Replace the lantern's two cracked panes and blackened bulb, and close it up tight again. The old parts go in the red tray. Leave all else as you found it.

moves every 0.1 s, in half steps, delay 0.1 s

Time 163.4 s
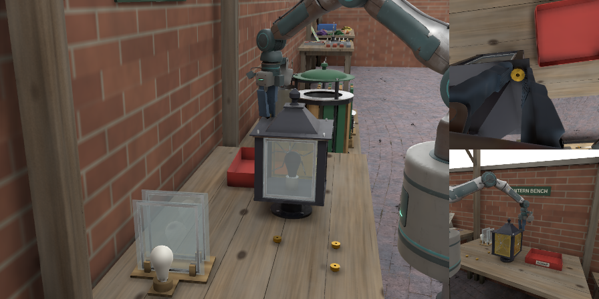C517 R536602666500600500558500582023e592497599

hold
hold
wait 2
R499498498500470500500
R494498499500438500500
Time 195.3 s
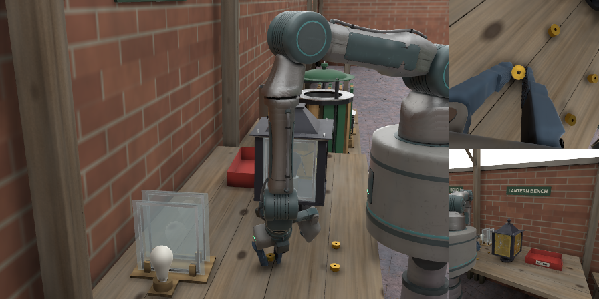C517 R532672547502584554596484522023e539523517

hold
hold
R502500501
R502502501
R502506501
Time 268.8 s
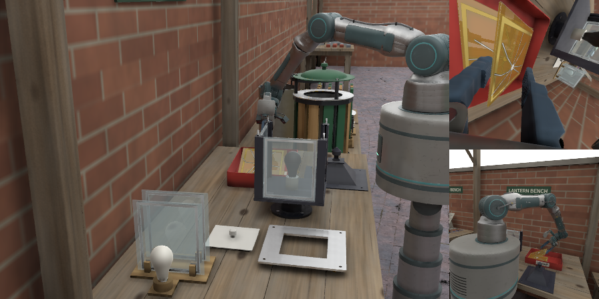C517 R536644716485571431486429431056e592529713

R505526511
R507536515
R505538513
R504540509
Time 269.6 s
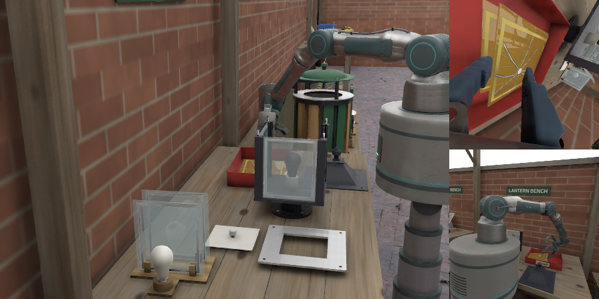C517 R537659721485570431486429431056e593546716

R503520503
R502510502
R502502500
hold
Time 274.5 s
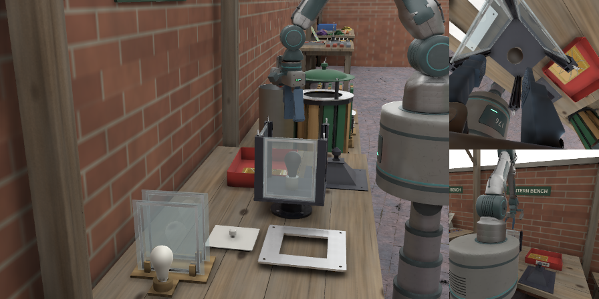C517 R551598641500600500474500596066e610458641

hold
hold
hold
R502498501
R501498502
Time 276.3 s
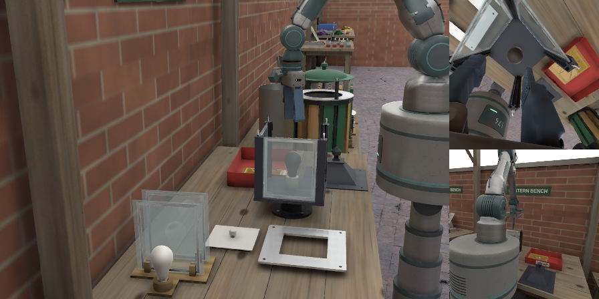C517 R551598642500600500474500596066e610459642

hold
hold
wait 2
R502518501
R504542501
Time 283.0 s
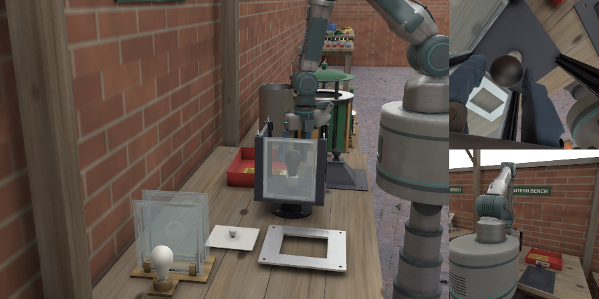C517 R562633634500600500600500509066e588476636

R495498469498626500500
R490498471498624500500
R482498475498624501500
R477496479498626501500
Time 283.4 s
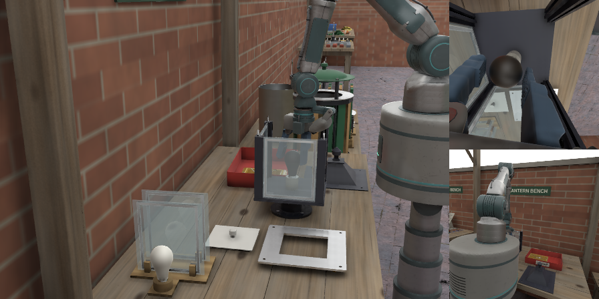C517 R560633629500600500578500438066e588477633

R473496485499626499500
R470498491498624499500
R470498500500624500500
R471498506500624502500
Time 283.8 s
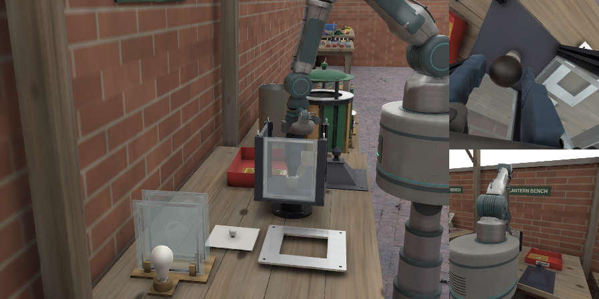C517 R553633626501600501491501400066e586479631

R473496513498626502500
R474498519498626501500
R480498526498624501500
R486498529500624500500
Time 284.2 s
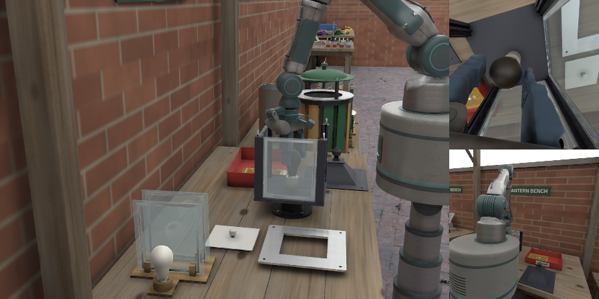C517 R548633629501600500418500443066e584480634

R492496533500624500500
R497496533500624500500
R507498534500624500500
R514498531500624500500
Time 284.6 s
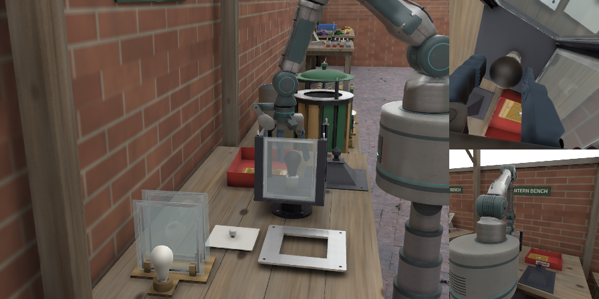C517 R546633636501600500403501526066e584480638

R521498530501624502500
R525496525501622502500
R526496515500606500500
R524498505500582500486
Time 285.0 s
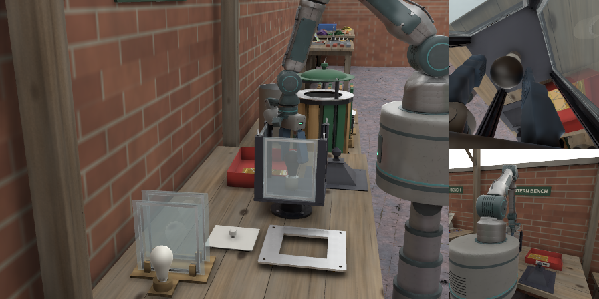C517 R551632641500600500454500589066e585479641

R513498500500546500500
R509498499500518500500
hold
R502498499
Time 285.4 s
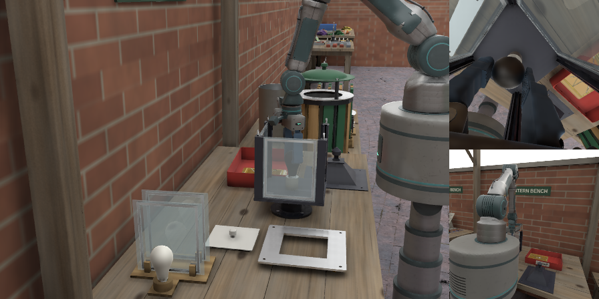C517 R552633641500600500474500596054e586479641

hold
R502498499500500500497
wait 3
R497496497500470500500
R489496493500438500500
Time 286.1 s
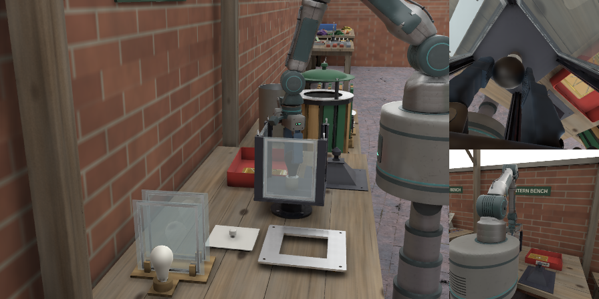C517 R552633640500600500468500595054e585479641

R485496487500406500500
R483496481500386500500
R486496475500376500500
R491496473500374500500
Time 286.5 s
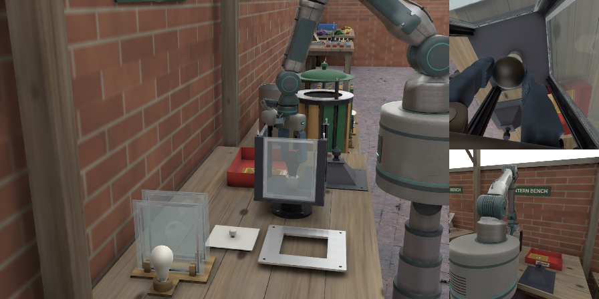C517 R548632637501600500413500549054e584480639

R496496470498374501500
R503496470498374501500
R510496471498374500500
R516496472500374500500
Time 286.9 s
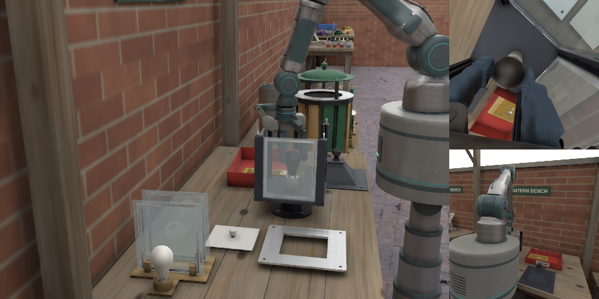C517 R548632632501600501406501465054e585480635

R522496476500374500500
R525496480500374500500
R528496486499374499500
R531496490499374498500
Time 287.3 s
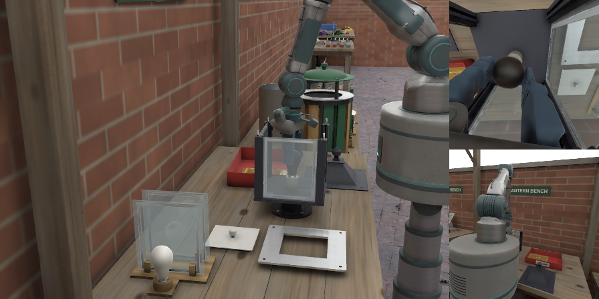C517 R552632628500600501467501406054e586479632

R531496497499374498500
R531496504500376500500
R529496511500376500500
R527496515503376499500
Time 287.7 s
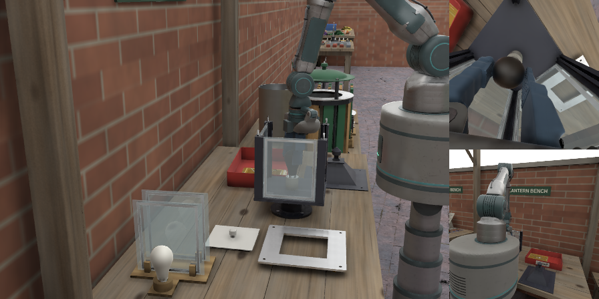C517 R557632628499600499551500414054e587477633

R523496520503374499500
R518496525503374500500
R512496528503374501500
R505496528503374501500
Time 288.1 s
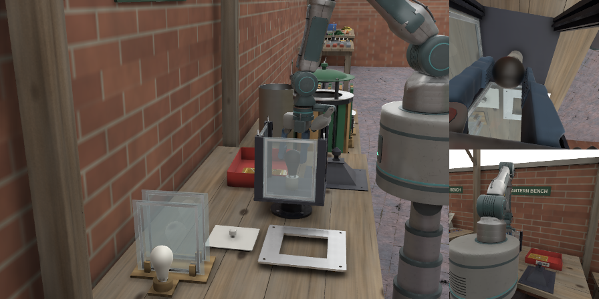C517 R561632633500600499599500484054e588476636

R499496529502374502500
R493496528502374500500
R487496525504374501500
R483498520504378502500
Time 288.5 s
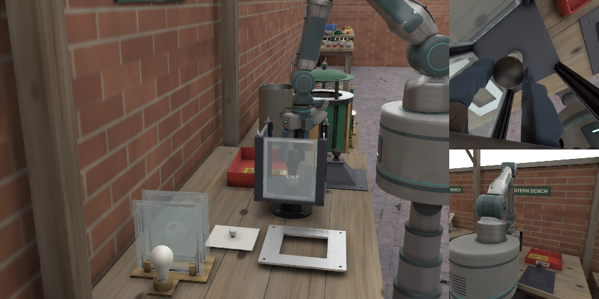C517 R560632638500600499582500557054e588476639

R483498514502394501500
R485498509501416502512
R491498505501450502500
hold
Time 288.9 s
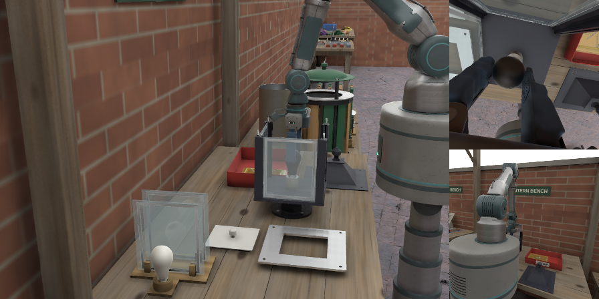C517 R556632641500600499526501597062e587477641

hold
R502498499500506500500
R510498499500530500500
R518498499500560500500
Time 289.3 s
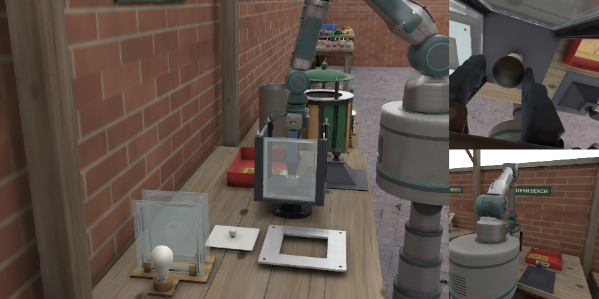C517 R556632641500600500532500595066e587477641

R525498492500592500500
R525496483500612500500
R522498476500622500500
R518498471500624500500
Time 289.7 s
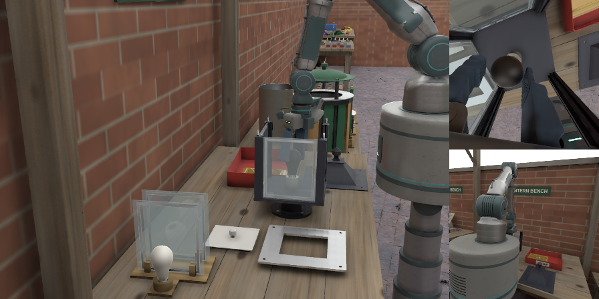C517 R561632638500600500587500550066e588476639

R509498468497624501500
R504498468498626499500
R497498470498626500500
R490498471498626500500
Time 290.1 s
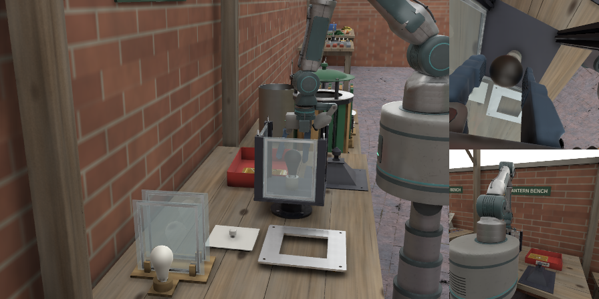C517 R561632631500600500594500466066e588476634

R482498475498624501500
R477498479499624498500
R473496485499624499500
R470496491499626502500
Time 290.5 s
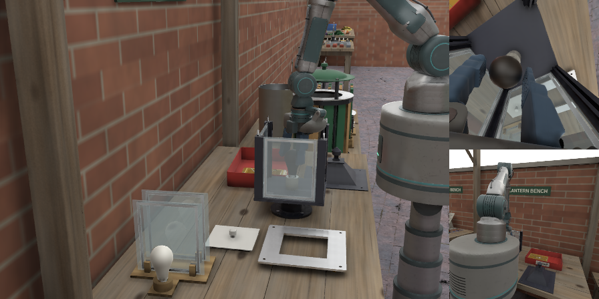C517 R556632627501600500534500406066e587477631

R470496500499626502500
R471498506498624500500
R471498513498624500500
R475498519500624500500
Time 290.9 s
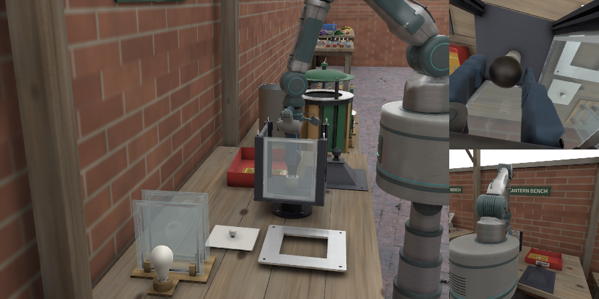C517 R550632627501600500450500413066e586479632

R480496526500624500500
R486496529499624501500
R493498534499626502500
R499498534500624500500
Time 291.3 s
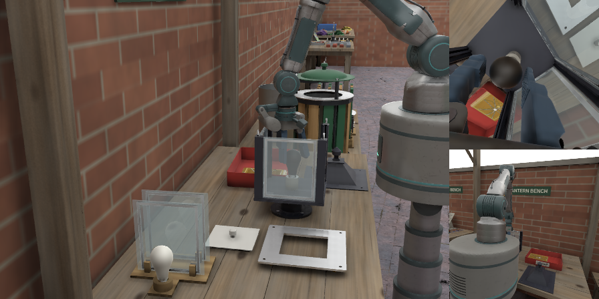C517 R546632633501600499401500483066e585480636

R507498534500624500500
R514498531500624500500
R521496530500624500500
R524496524500622500500
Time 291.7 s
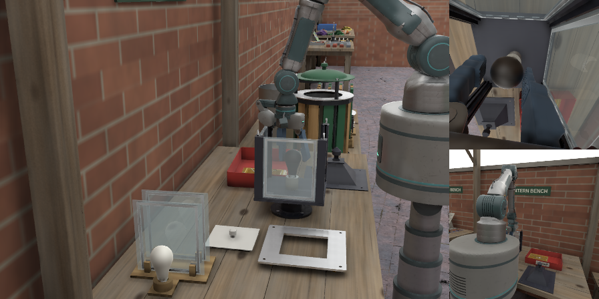C517 R548632639500600499423501564066e585479640

R524498513500606500500
R524498505500582500486
R515498501500546500500
R509498499500518500500
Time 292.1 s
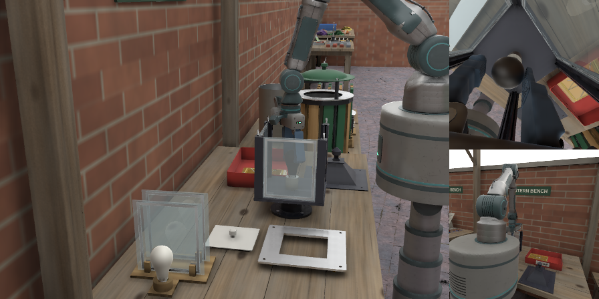C517 R552632641500600499472501596055e586478641

hold
hold
R502498499500498500497
hold
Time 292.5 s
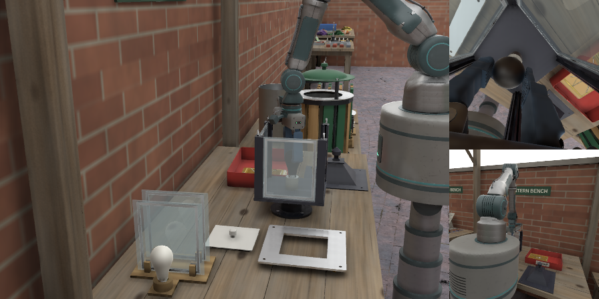C517 R552632641500600499474501596054e586478641

hold
R497498497500470500500
R491498494502438501500
R485498487502408501500
R485498481502388501500
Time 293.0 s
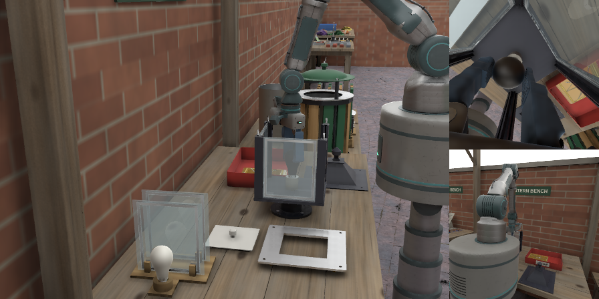C517 R550632640500600500449500586054e586478641

R487498476502376501500
R491498473501374501500
R497498471501374502500
R503498470501374502500
